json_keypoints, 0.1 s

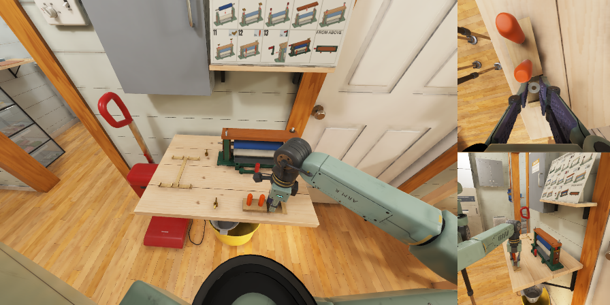R 544 -21 28, 0 -1 -100, 100 4 0, 20. Base. Head 21 43. Camera 233 30 539, 68 26 -69, 36 -93 0
{"arm": {"points": [543.7, -19.9, 148.1, 523.8, -21.4, 28.0, 564.2, -19.9, 28.1]}, "base": [0.0, 0.0, 0.000], "head": [0.369, 0.758]}

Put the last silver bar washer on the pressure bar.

{"arm": {"points": [544.1, -18.6, 167.6, 526.6, -20.2, 47.6, 561.5, -18.9, 47.6]}, "base": [0.0, -0.1, 0.000], "head": [0.367, 0.756]}
